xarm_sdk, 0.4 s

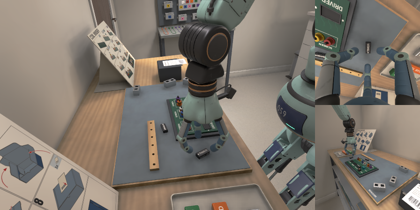R 440 180 63, 0 0 -100, 8 100 0, 51, tips 0 -33 147, 29 17 147, -29 17 147. Base. Camera 545 550 417, -1 -85 -52, -99 7 -9
arm.set_servo_cartesian([439.9, 180.3, 62.7, 180.0, 0.1, 175.1])
arm.set_gripper_position(304)
arm.move_thumb(0.0, -32.7, 146.9)
arm.move_index(29.1, 16.9, 146.7)
arm.move_middle(-29.1, 17.2, 146.7)
base.move(0.0, 0.0, 0.0)

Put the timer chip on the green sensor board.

arm.set_servo_cartesian([438.8, 181.2, 49.8, 179.9, 0.1, 174.9])
arm.set_gripper_position(172)
arm.move_thumb(0.0, -19.7, 146.9)
arm.move_index(19.1, 10.9, 146.7)
arm.move_middle(-19.1, 11.2, 146.7)
base.move(0.1, 0.1, 0.0)
